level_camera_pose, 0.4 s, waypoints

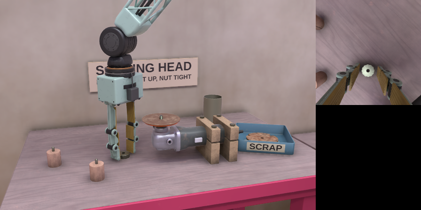R -115 410 948, 0 100 0, 64 0 77, 56. Camera 437, 0 27 96, 100 1 0
R471602487500600500564500577056

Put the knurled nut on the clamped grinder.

R471602487500600500564500577037
